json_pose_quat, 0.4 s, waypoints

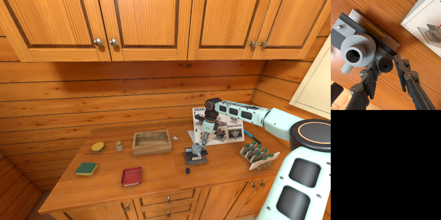R 557 -87 126, 1 0 -100, 90 -44 0, 33. Base. Camera 11 140 662, 88 5 -48, 6 -100 0
{"arm": {"position": [0.557, -0.087, 0.126], "rotation": [0.000, 0.849, 0.529, 0.003], "gripper": 0.033}, "base": [0.000, 0.000, 0.000]}

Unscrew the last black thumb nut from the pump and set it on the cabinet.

{"arm": {"position": [0.557, -0.087, 0.127], "rotation": [-0.001, 0.993, 0.115, 0.003]}}
